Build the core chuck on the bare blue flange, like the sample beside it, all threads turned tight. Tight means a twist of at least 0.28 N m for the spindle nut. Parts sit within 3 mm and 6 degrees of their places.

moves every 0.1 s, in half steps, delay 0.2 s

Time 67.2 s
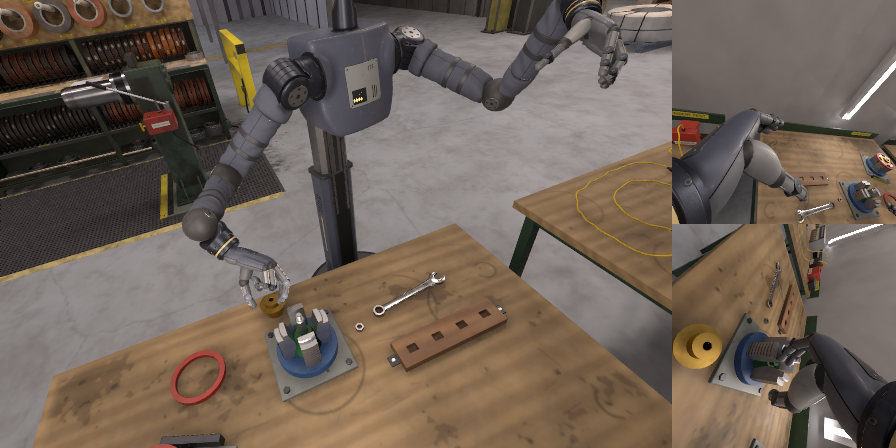C538 R447643363510581442599499516046t515516624i524577625m507578625r490540566l479539560e406617459 L610550415434559454445502583096t515512623i521394624m504394625r487393622l472396602e616589500

Rt500461485i497540483m498542486r496565543l494541544
Rt500471483m498534484r498580522l489578522
Ri499514491m499518490r501558498l492575492
Rt501494494l496540482
Rm500502499r501512493l500514487
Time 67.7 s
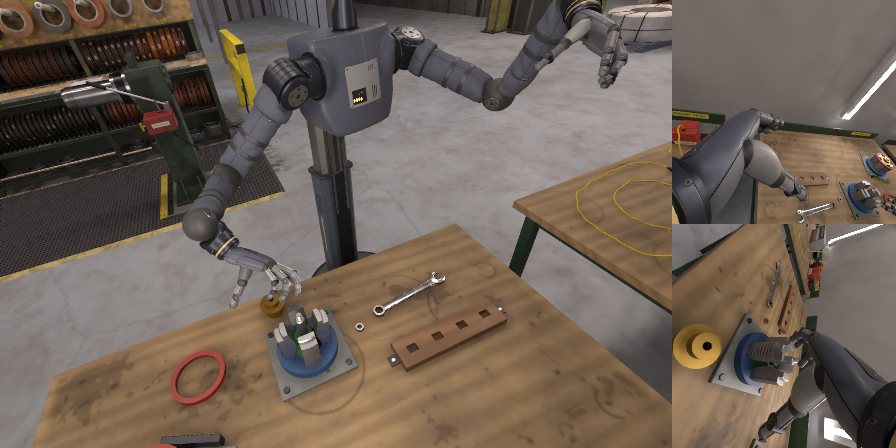C538 R447643363510581442599499516096t514467610i521627609m504626611r486612614l470599603e406617459 L610550415434559454445502583096t515512623i521394624m504394625r487393622l472396602e616589500

R499498502500502500500t501504504i500496504m500496504r500500502l502499501
R497486498503506499500i500495504r500498503l502498502
R488474492507514500500t500505504i500494505m500495504r500496504l501498502
R465480477513530502500i500498501m500499500l501499501
R445498464521544501500t500508504i500495502m500498500
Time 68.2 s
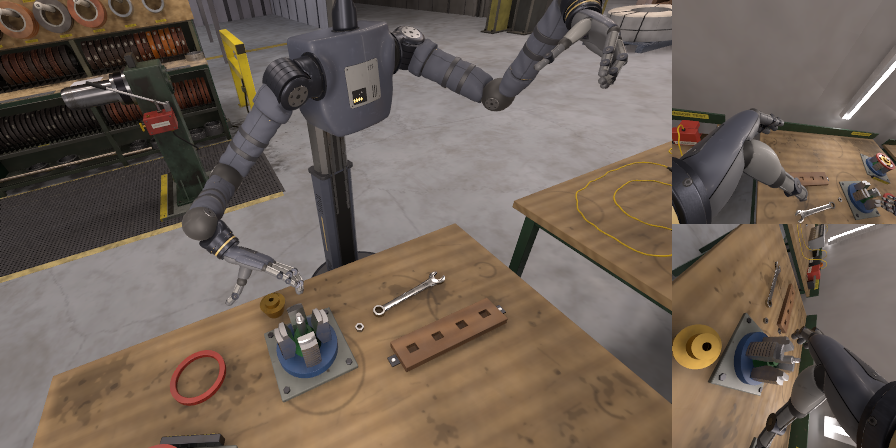C538 R447641363508582443599499513096t515467611i521625611m504626612r488624610l470620589e405616459 L610550415434559454445502583096t515512623i521394624m504394625r487393622l472396602e616589500

R437514457525554497500t500502501i500499500m499500500
R437526457527560496500t500503502i500497502m500498501
R441530459526562493500t500509505i500494504m500496502
R441530462525562490500t500514507i500491505m500494503
R443530463523562486500t500495498i500503499m500502500
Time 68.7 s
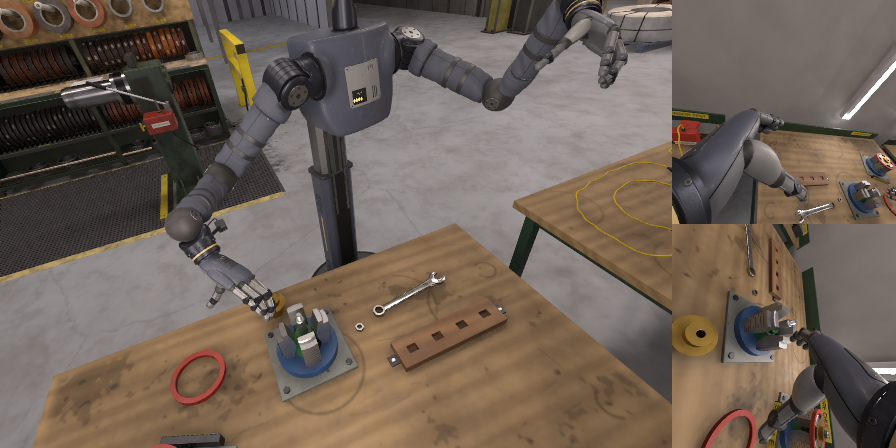C538 R431643354488592463594499466096t515474614i521621614m504623613r488623611l471619590e405614452 L610550415434559454445502583096t515512623i521394624m504394625r487393622l472396602e616589500

R441532462521562483500t500490495m500503500l500500501
R438536460519560481500
R435538460518560480500
R434544462513556480500
R441548466509546482500
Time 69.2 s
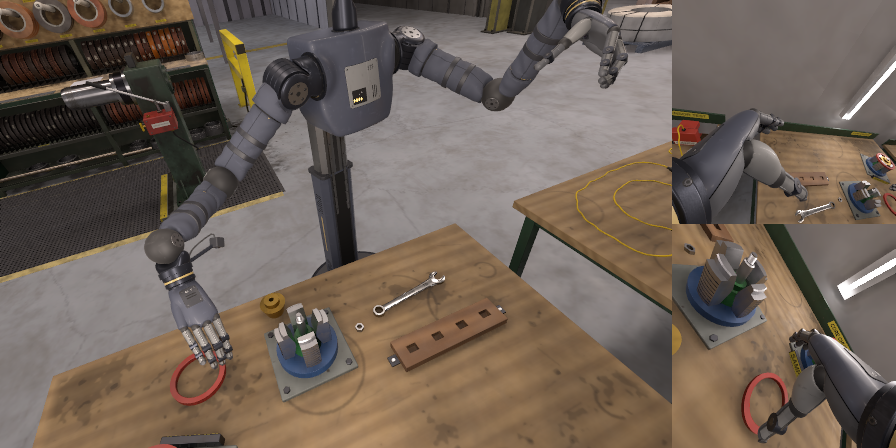C538 R414653344491599491560498420096t515472614i521622614m504623615r488623611l471619590e408613444 L610550415434559454445502583096t515512623i521394624m504394625r487393622l472396602e616589500

R465546480505528489500
R488536492502512497500
R500522500
R502506501
hold
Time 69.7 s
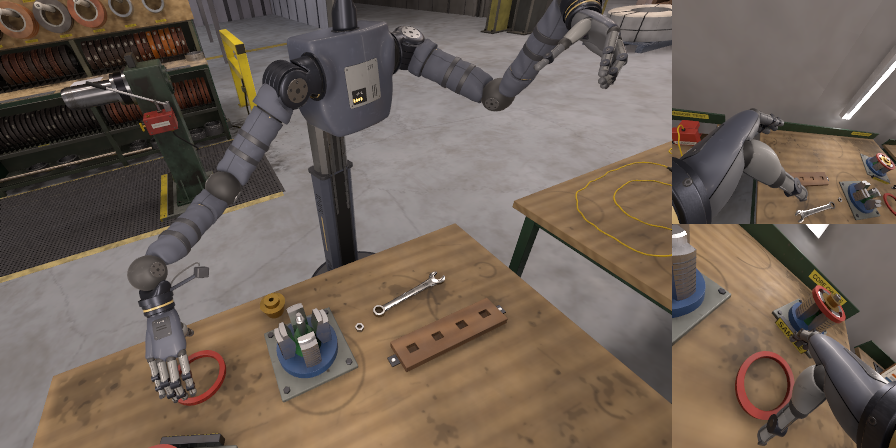C538 R404664339501600499533498406096t515471613i521622614m504623615r488623611l471619590e412613438 L610550415434559454445502583096t515512623i521394624m504394625r487393622l472396602e616589500

hold
hold
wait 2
R501502498
hold
hold
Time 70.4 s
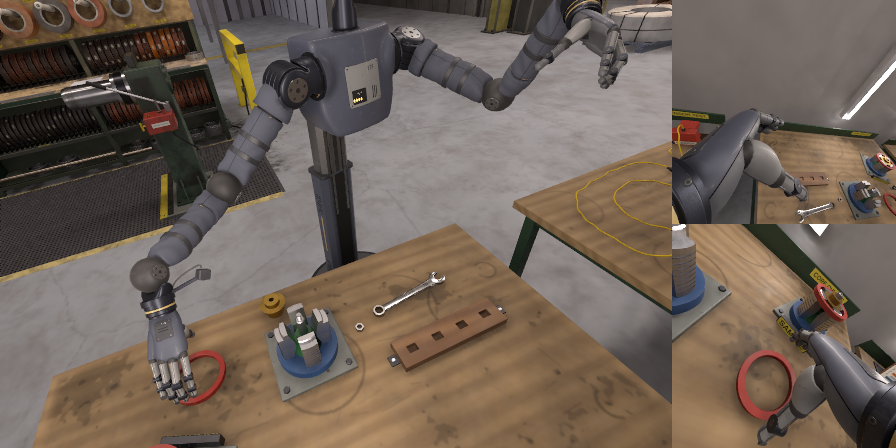C538 R404664339501600498534498406096t515471613i521622614m504623615r488623611l471619590e412613438 L610550415434559454445502583096t515512623i521394624m504394625r487393622l472396602e616589500

hold
R499514502
R499530502
R502544501
R500548500
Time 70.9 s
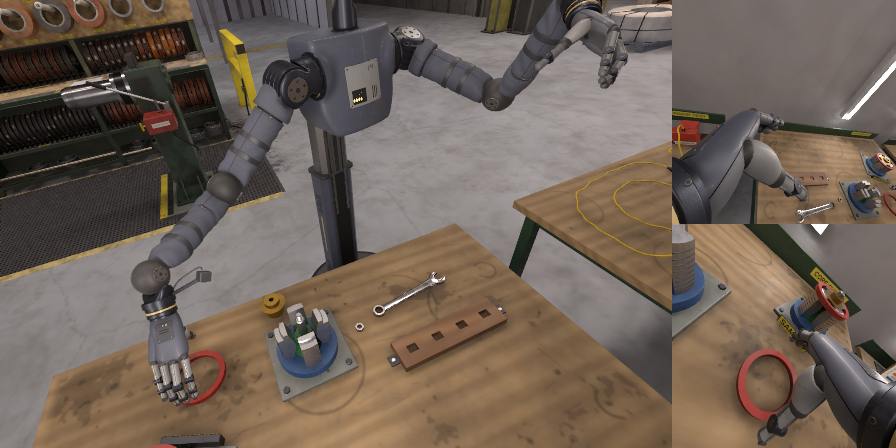C538 R404668339501600498534498406096t515471613i521622614m504623615r488623611l471619590e413614437 L610550415434559454445502583096t515512623i521394624m504394625r487393622l472396602e616589500

R500540500
R500526500
hold
R500502500
hold
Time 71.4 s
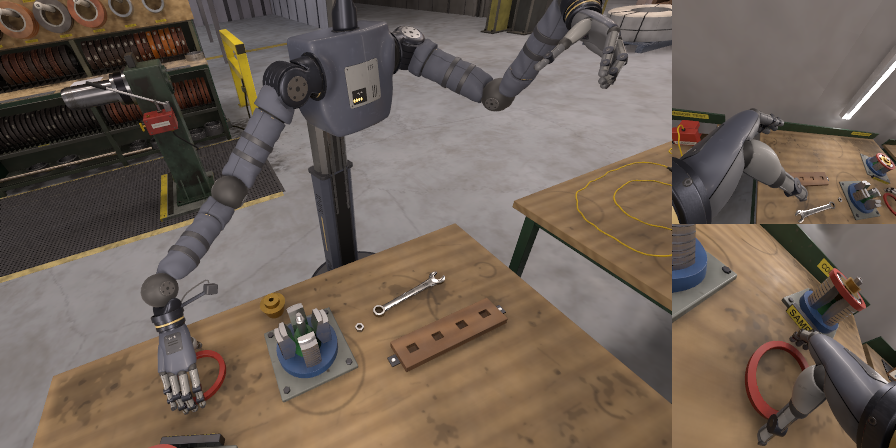C538 R404677339501600498534498406096t515471613i521622614m504623615r488623611l471619590e416615436 L610550415434559454445502583096t515512623i521394624m504394625r487393622l472396602e616589500

hold
Rt500504502i500496503m500495503r500495503l501497503
Rt500512507i500488508m500487508r500487508l501490509
Ri500488508m500488508r500488508l501489509
Ri500488507m500488507r500489507l500489508
Rt499500500i500499500m500501498r500498502l500497502
Rt500502500i500497500m500501497r500499500
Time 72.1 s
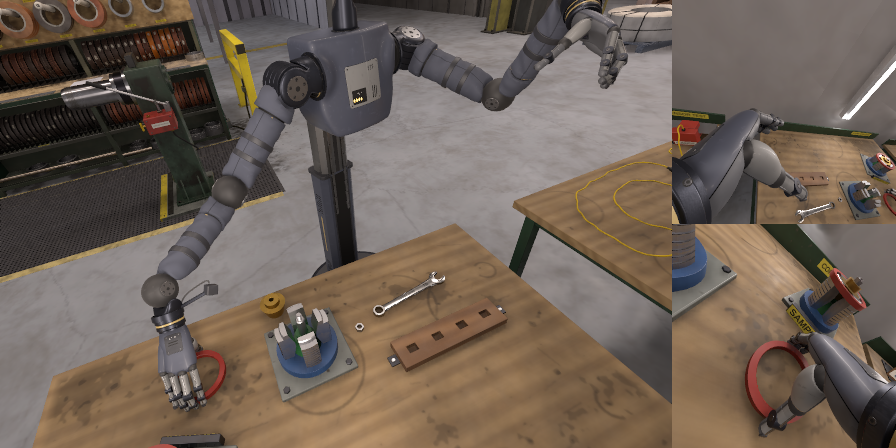C538 R404676339501600498534498406096t515478618i521615620m504615621r488613618l472610598e416615435 L610550415434559454445502583096t515512623i521394624m504394625r487393622l472396602e616589500

Rt500509502i499496500m500501497r500502499
Rm500498500r500499500l500501499
Rt500510503i500491504m500494503r500497501l500497502
Ri500489505m500493504r500495501
Rt499508503m500493503
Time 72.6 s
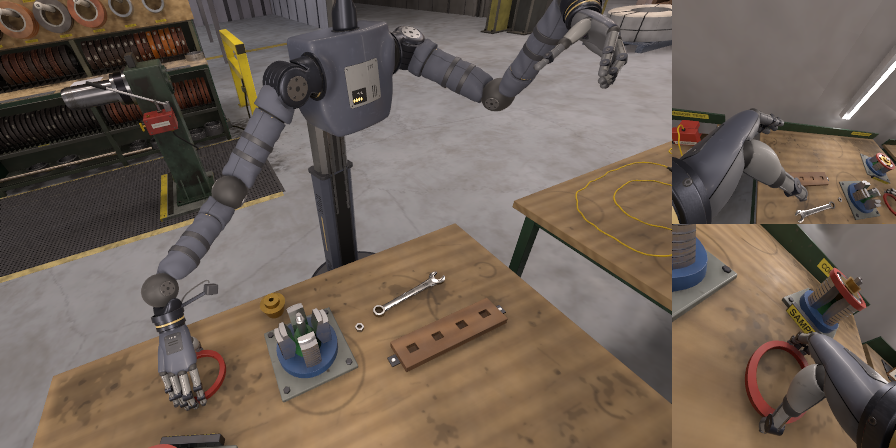C538 R404676339501600498534498406096t516481618i521615619m504615620r488611619l472607600e416615436 L610550415434559454445502583096t515512623i521394624m504394625r487393622l472396602e616589500

Rt498508502
Rr500498501
hold
R499494502
R501484503t497508502r501496501
R504466501502502501500
R512446500500504500500
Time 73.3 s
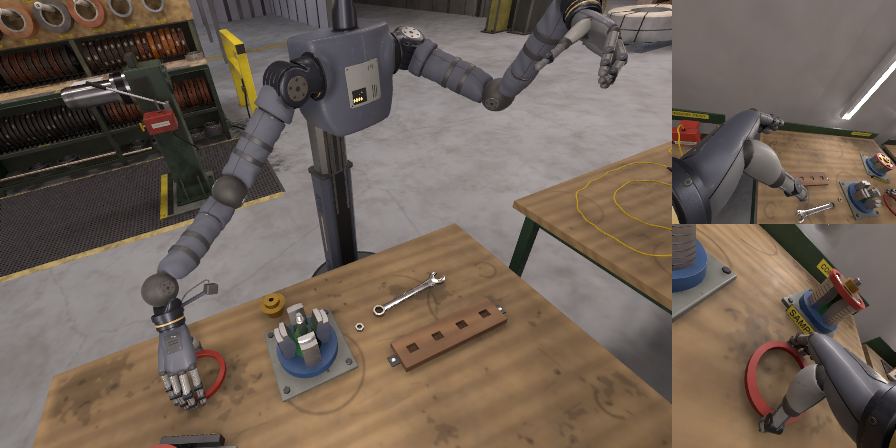C538 R404676339501600498534498406096t516481619i521614620m504614622r487610620l472604602e416615436 L610550415434559454445502583096t515512623i521394624m504394625r487393622l472396602e616589500

R538428508500510500500
R565422514500516500500e497518534
R580420516500522500500
R585420517500526500500i499491503m501495501
R586420518500530500500
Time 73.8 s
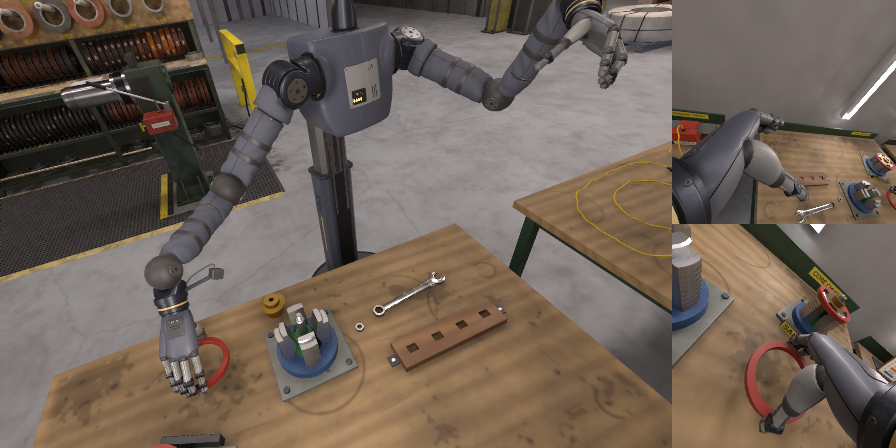C538 R414660341500600499524499403096t515480619i521614620m504614622r488610620l472604602e414618443 L610550415434559454445502583096t515512623i521394624m504394625r487393622l472396602e616589500

R588420519501532498500
R588420519501532498500
R586420518500534500500
R587420516500534500500
R589420517500534500500m500495501r501495502
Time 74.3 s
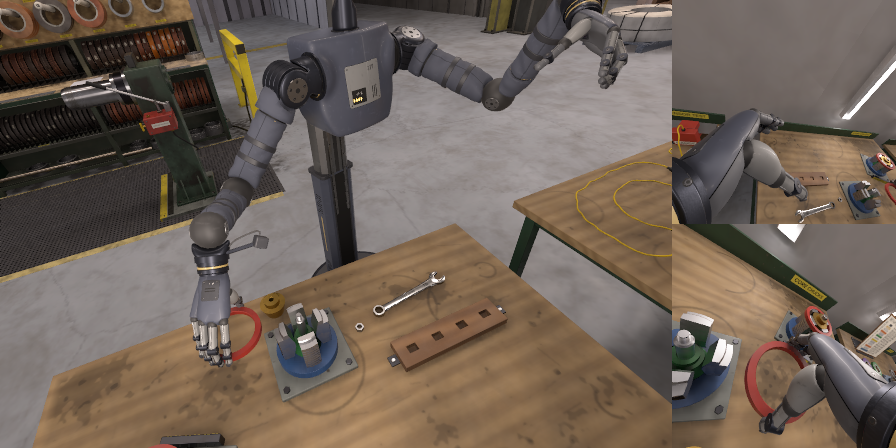C538 R435642345500600499499499400096t515481619i521614620m504614622r488610620l472604602e419621443 L610550415434560454445502583096t515512623i521394624m504394625r487393622l472396602e616589500

R591424518500532500500
R590440520501530498500
R579492518501528498500t497507502r501493502
R563546513500524500500
R535576508500518500500
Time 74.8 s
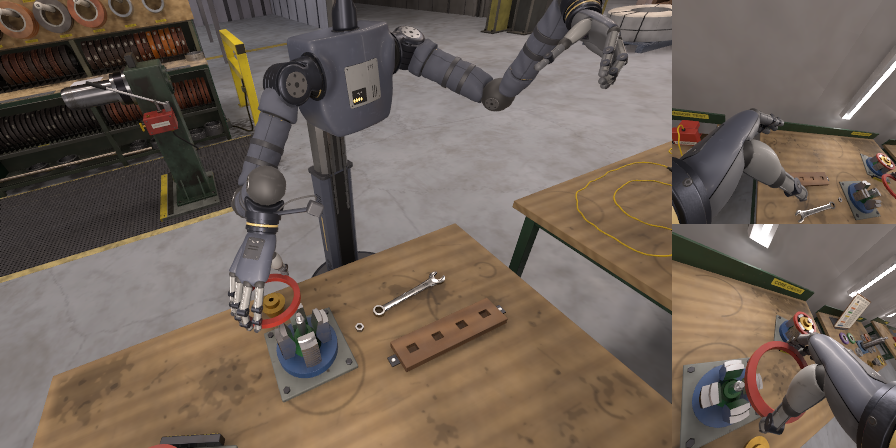C538 R461622349500600498464498407096t515480619i521614620m504614622r488610620l472604602e434621428 L610550415434559454444502583096t515512623i521394624m504394625r487393622l472396602e616589500

R511578502501514498500
R499560502
R499538502500502500500
R499522502
R501516503
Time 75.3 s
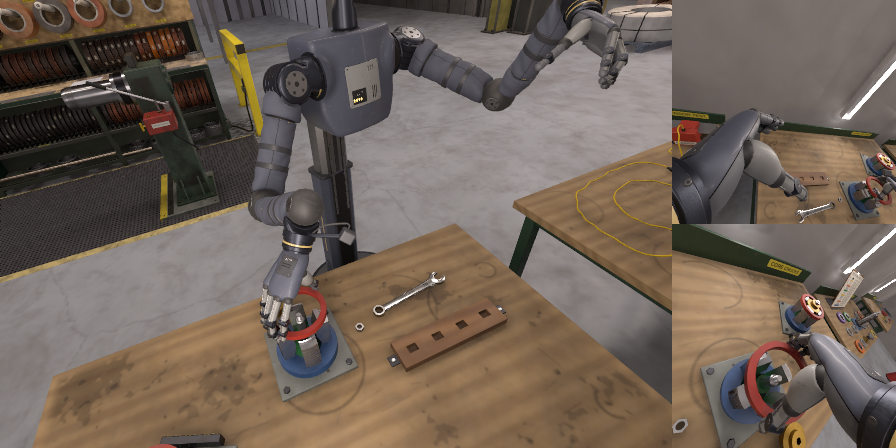C538 R468640350500600499452499412096t515480619i521613620m504614622r488610620l472604602e439627434 L610550415434560454445502583096t515512623i521394624m504394625r487393622l472396602e616589500

hold
R502500501
hold
hold
hold
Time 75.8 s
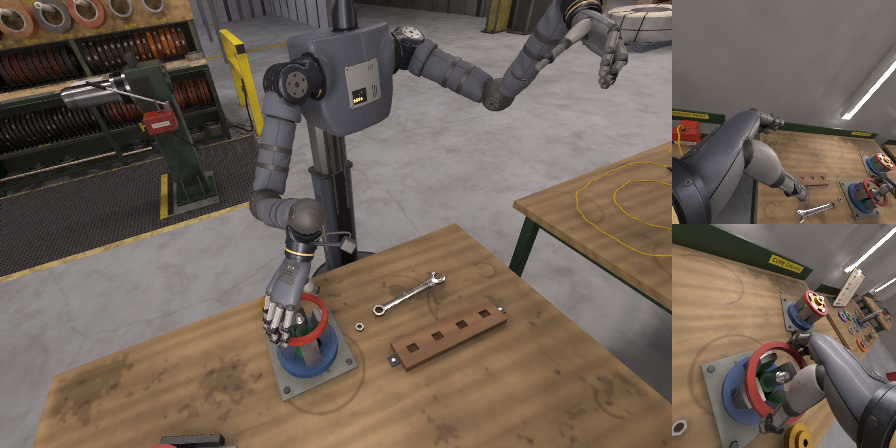C538 R468644351499600499452499412096t515480619i521613620m504614622r488610620l472604602e439628435 L610550415434559454445502583096t515512623i521394624m504394625r487393622l472396602e616589500

hold
R499494502
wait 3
R501498503
R501504503
R502508501501500503500
R500508500
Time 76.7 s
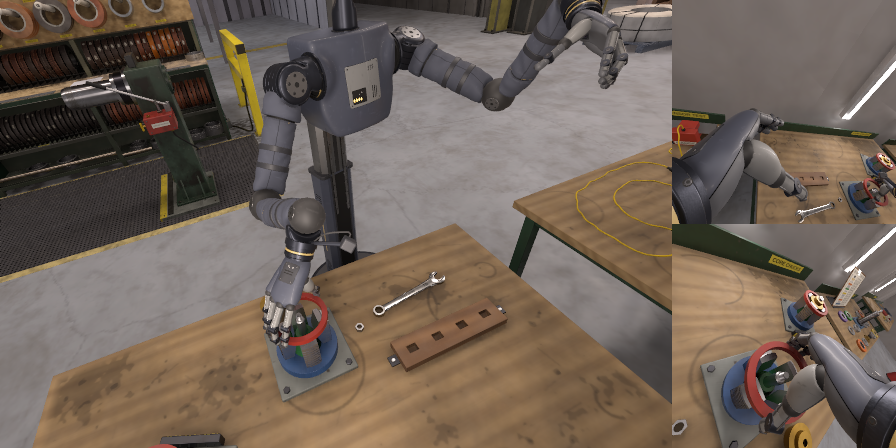C538 R468644351499600499452499412096t515480619i521613620m504614622r488610620l472604602e439628435 L610550415434559454445502583096t515512623i521394624m504394625r487393622l472396602e616589500

R500508500
R499510502
R501508503
R501506503
R500508500
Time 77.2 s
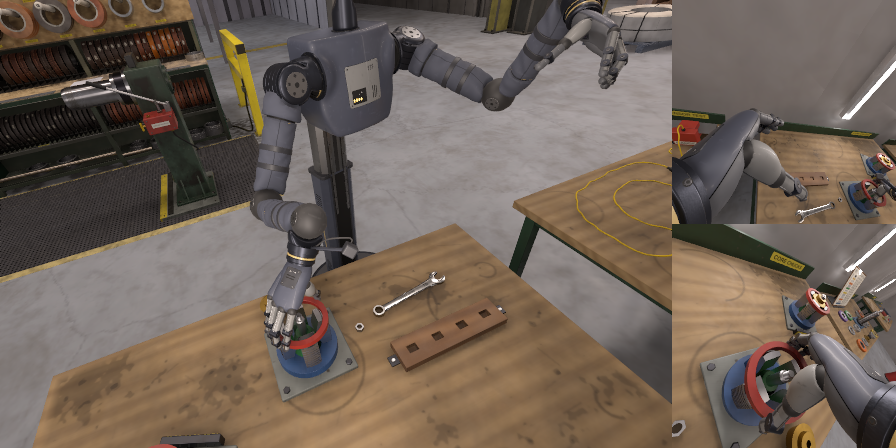C538 R468647351498600500452499412096t515480619i521613620m504614622r488610620l472604602e439628436 L610550415434559454445502583096t515512623i521394624m504394625r487393622l472396602e616589500

R500508500
R501506503
R501504503i499493503m500496501
hold
hold
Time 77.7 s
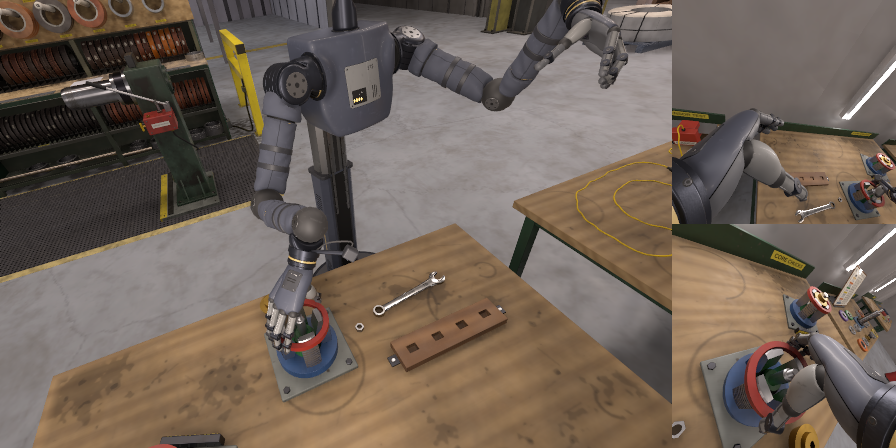C538 R468649351498600499452498412096t515480619i521614620m504614621r488610620l472604602e439629437 L610550415434559454445502583096t515512623i521394624m504394625r487393622l472396602e616589500

hold
Rt499506502i500494502m500497500r501495502
Rt499502501i500498501m500499500r500498501
R500500500t500499500i500501500m500501500r500501500l500501499
Rt500498499i500502499m500502499r500502499l500502498
Rt501497498i500503498m500503498r500503498l500504497
R500498500t505496497i500504497m500504497r500504497l500505497
R500496500t499492495i500507494m500507495r500507494l499512491
R500494500t496495496i500505495r500506495
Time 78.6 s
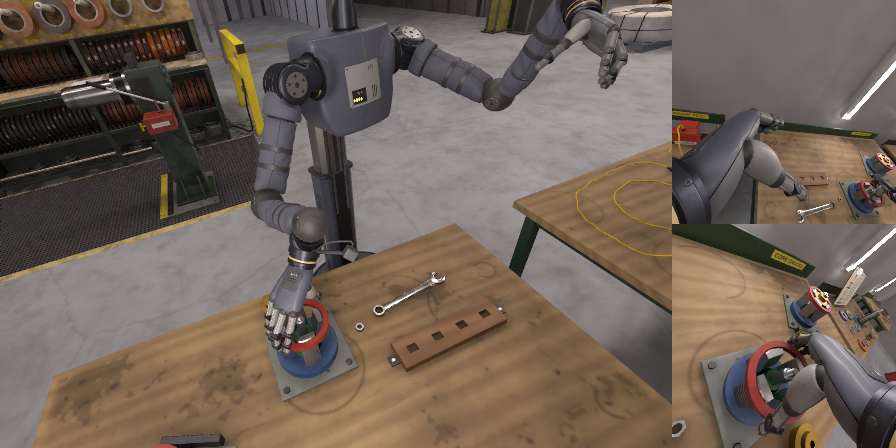C538 R468649351498600499452499412096t516477617i521618618m504617620r487613619l472607600e439629437 L610550415434559454445502583096t515512623i521394624m504394625r487393622l472396602e616589500

R500486500t497497497m500503497r500508494l500507494
R500478500t500500499i500500499l500503497
R500470500r500503498
R498464503
R485460512498498496500
